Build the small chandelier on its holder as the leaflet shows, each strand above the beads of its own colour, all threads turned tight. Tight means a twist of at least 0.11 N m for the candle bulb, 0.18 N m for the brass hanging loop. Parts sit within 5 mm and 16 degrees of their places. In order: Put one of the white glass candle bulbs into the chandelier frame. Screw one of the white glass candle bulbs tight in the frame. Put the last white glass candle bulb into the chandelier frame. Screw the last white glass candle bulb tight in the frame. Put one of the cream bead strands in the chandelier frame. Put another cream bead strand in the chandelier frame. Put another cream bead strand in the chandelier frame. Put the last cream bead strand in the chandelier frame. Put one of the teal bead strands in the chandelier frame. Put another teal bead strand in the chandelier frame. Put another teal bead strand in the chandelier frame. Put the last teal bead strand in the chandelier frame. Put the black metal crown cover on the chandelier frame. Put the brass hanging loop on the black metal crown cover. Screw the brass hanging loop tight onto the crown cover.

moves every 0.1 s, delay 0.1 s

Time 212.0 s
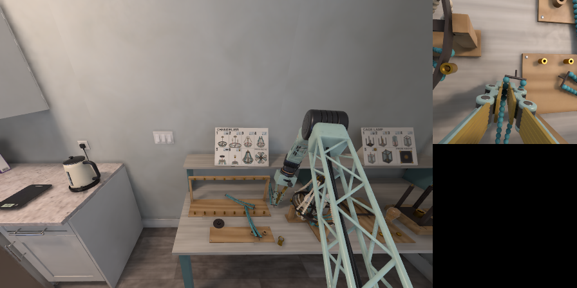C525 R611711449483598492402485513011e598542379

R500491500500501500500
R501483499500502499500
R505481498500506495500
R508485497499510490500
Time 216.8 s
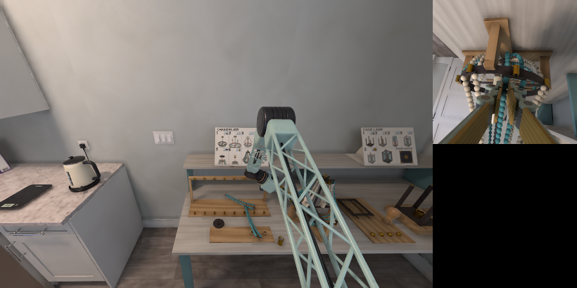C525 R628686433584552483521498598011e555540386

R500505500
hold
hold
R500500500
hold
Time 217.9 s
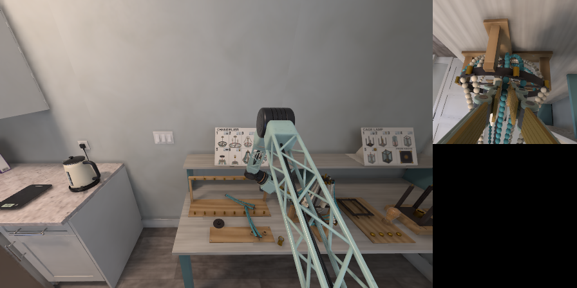C525 R628687433584552483521498598020e555541387

R500497500
R500489500
R497483500498499501500
R491485499495496505500
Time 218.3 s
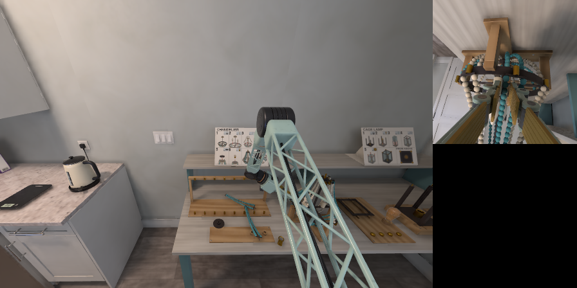C525 R628685432584552483521498598019e555540386

R483493499491492508500
R476501498487488511500
R471507498485485512500
R469510497484484513500
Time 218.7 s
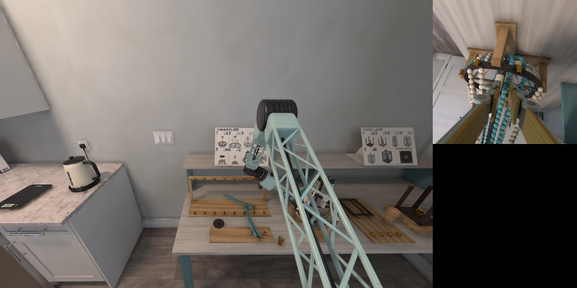C525 R622681432580558486510511599019e553532382

R469511496484484514500
R468511496485484514500
R467512496485484515500
R466511496485483515500
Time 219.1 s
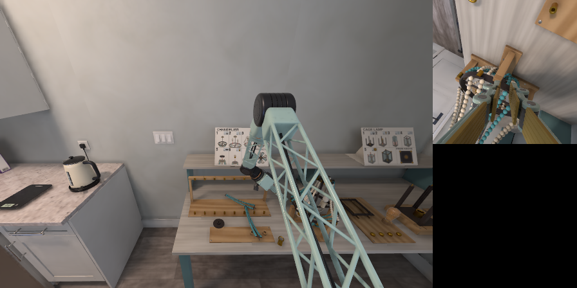C525 R609686431572568490483533593019e548527379

R466511495485483515500
R465512494486483515500
R465512494486483515500
R465511493486482515500
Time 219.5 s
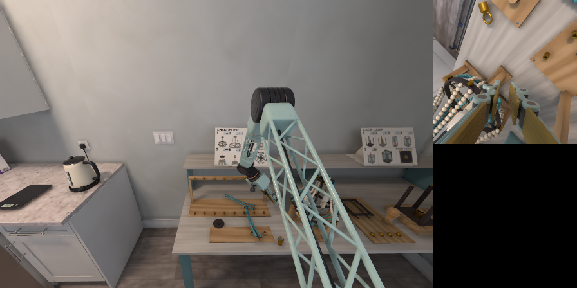C525 R595690429561578491454545577019e545522377

R464511493487482515500
R464511493487482515500
R464511492487482515500
R465510491487481515500
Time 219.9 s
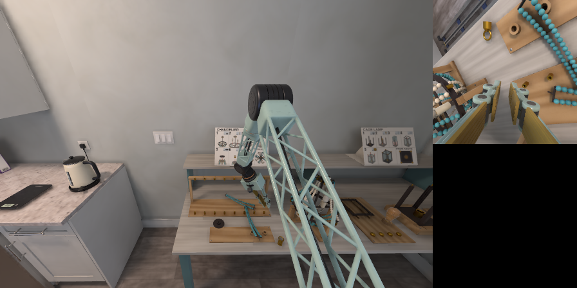C525 R580695426549587490428547552019e542520375

R465510491488481515500
R466509491488482515500
R467509491488482515500
R468509491488482515500
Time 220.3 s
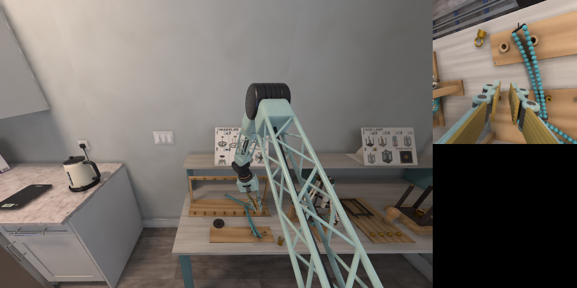C525 R565699422536592486410538522019e539519374

R470510491489483514500
R474512491491486513500
R482515492493490510500
R493518494497495506500
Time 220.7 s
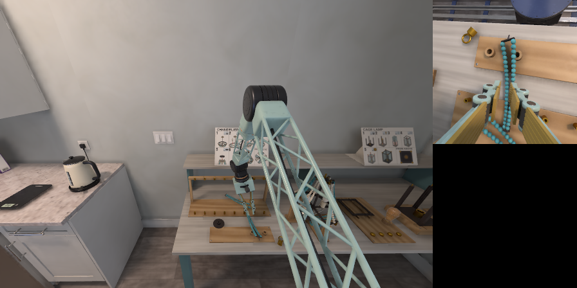C525 R553703419524595479403524494019e538521375

R500518495
R503511497
hold
R500499500500500501500
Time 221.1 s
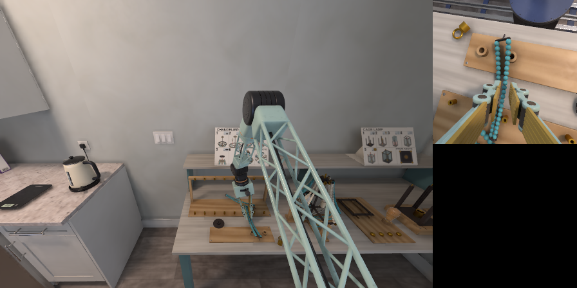C525 R552709417521595478402519489019e538525378

hold
hold
R502507498
R503513497
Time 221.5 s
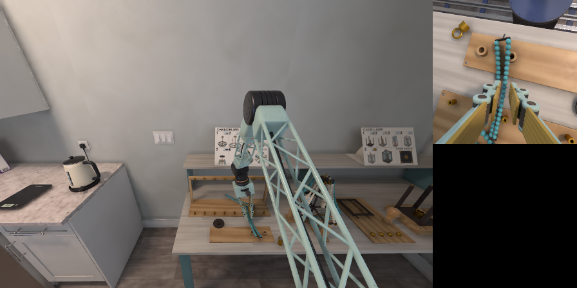C525 R552709417520595478402518488019e539525378

R504518496
R503517496
R503516495
R502512497
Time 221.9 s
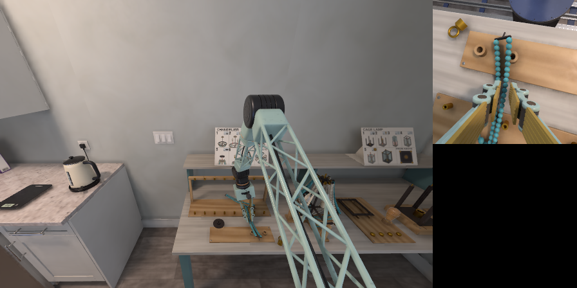C525 R553715416520595477402518489019e540529381

R501506499
hold
hold
R500499500500500500481
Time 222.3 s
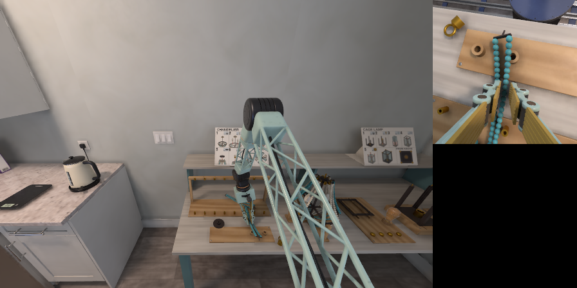C525 R554718415520595478402518489019e540532382

hold
R500500500
hold
hold
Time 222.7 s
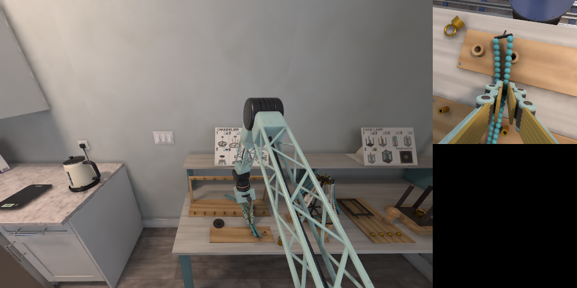C525 R554718415520595478402518489010e540531382

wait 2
R500496500
R500491500
R500485500
R500482500
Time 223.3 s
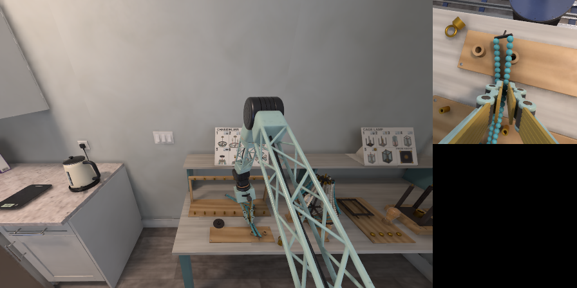C525 R554717414520595478402518489010e540530381

R500481500499500500500
R500483500
R500489500
hold
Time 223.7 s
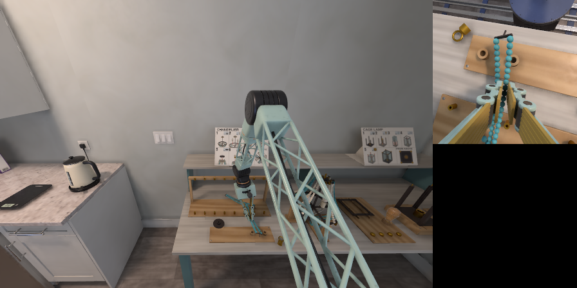C525 R553709415520595478402518488010e540524378

hold
hold
R500491499
R500481496
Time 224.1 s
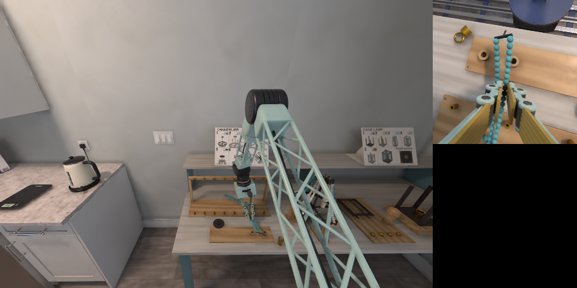C525 R554708414520595477402518488010e540524377

R500475484
R500476471
R501476457
R501473449
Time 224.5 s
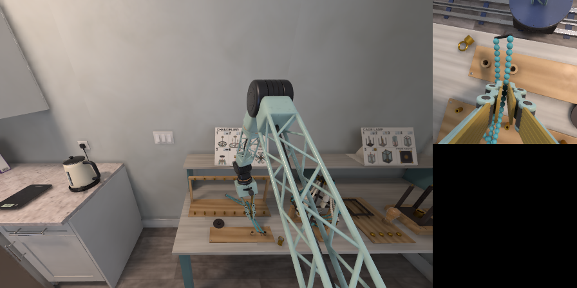C525 R554700408520596478402518488010e540515371

R501472444
R501472443
R501472443
R501473444
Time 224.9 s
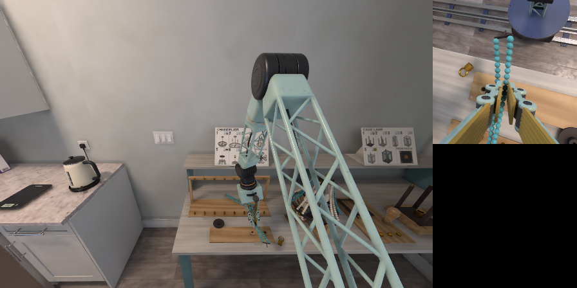C525 R554689387520596480402518488010e540499358

R501473445
R501475448
R501478455
R501483464
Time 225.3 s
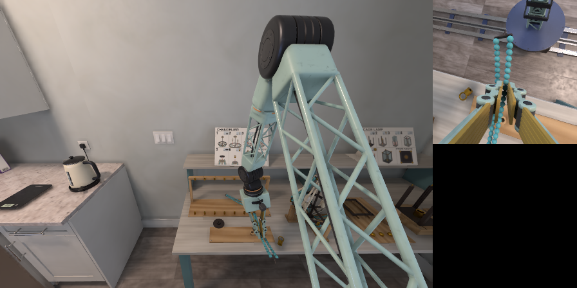C525 R554678364520596480402518488010e540485344

R501491480
R501497493
hold
hold
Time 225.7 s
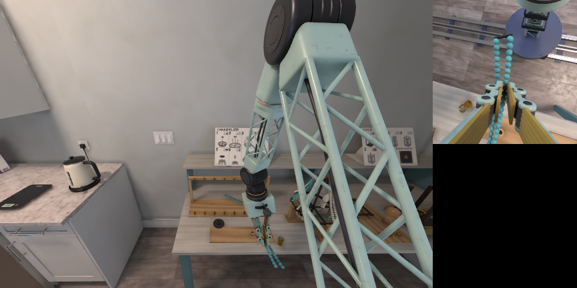C525 R554673354520596478402518488010e540480338

R500500500
B500496500
B500490500
B500483500
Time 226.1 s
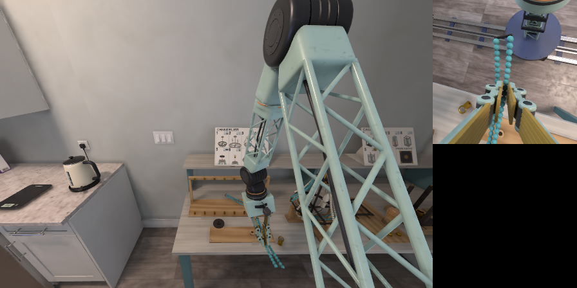C525 R554673355520595477402518488010e540480338

B500475500
B500468499
B500461499
B500456499
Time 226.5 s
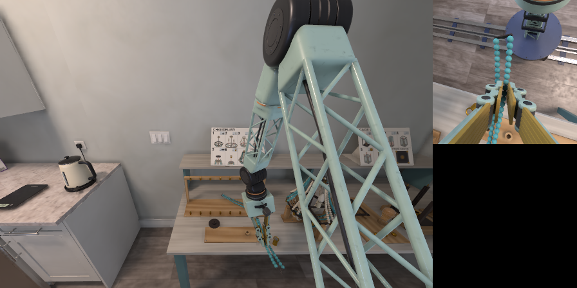C525 R554673355521595477402518488010e540480338

B500450500
B500445500
B500440500
B500436499
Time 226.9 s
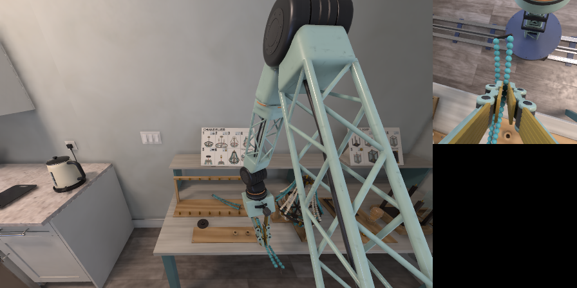C525 R554673355520595477402518488010e540480338

B500433499
B500430499
B500429499
B500428499
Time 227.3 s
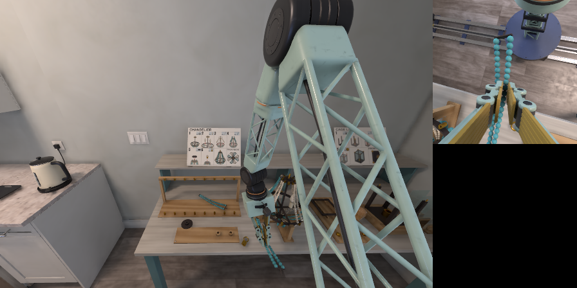C525 R554673355520595477402518488010e540480338

B500428499
B500428500
B500430500
B500432499
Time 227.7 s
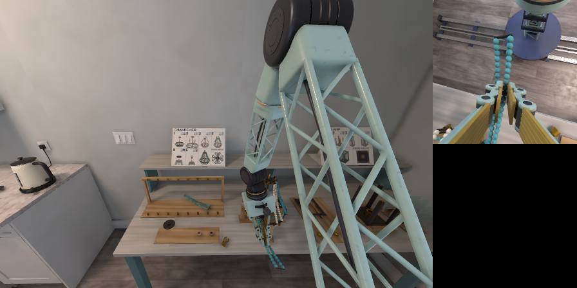C525 R554673355520595477402518488010e540480338

B500435499
B500439499
B500444499
B500448499
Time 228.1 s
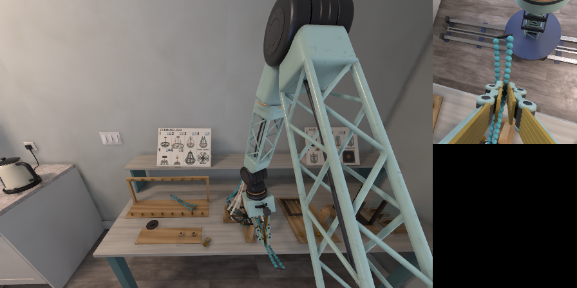C525 R554673355520595477402517488010e540480338

B501454500
R499500500500500499500 B501460500
R499500500 B500466500
B500473500
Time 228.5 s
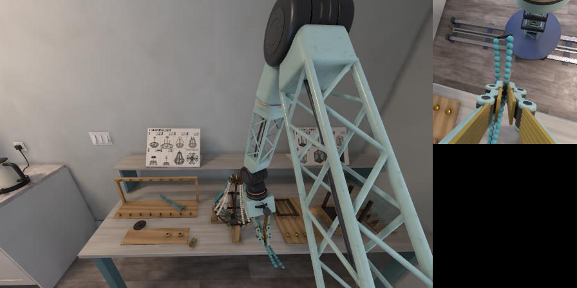C525 R554673354520595477402517489010e540480338

B500480500
B500487499
hold
hold
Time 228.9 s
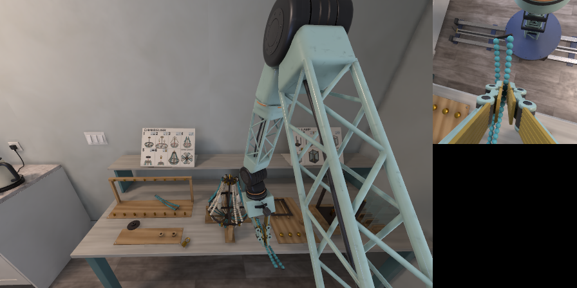C525 R554673355520595477402518489010e540480338

hold
hold
hold
R501497504500498502500
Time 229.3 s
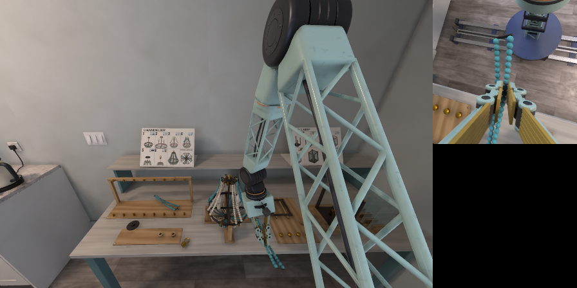C525 R554673354521595477402518489010e540480338

R503494509500495504500
R505490514501493506500
R506488518501492507500
R507485521501489509500
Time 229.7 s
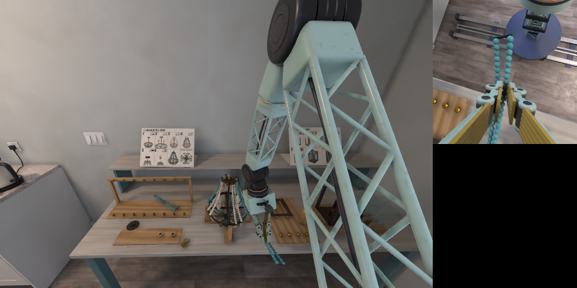C525 R555671358517596479403514482010e543478336

R508483525501487510500
R510482526502486511500
R510482527503486511500
R509482527503486511500
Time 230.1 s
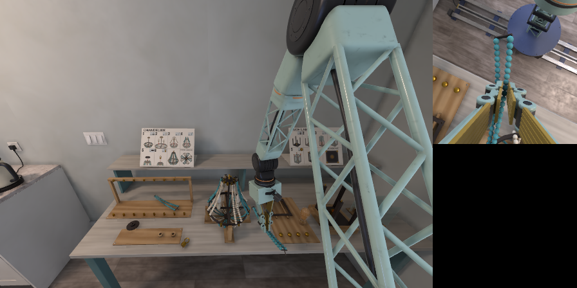C525 R558664367508598482406501466010e551475331

R508481528504486511500
R507482530504485512500
R506482531505484512500
R504483533505483513500
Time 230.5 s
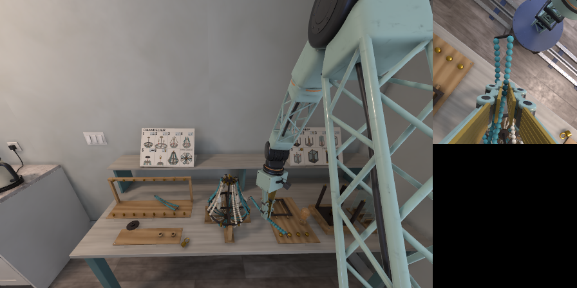C525 R562656379495599487416489447010e559473328

R502482534506483513500
R500483538507482514500
R498485540508481515500
R495488543508480516500
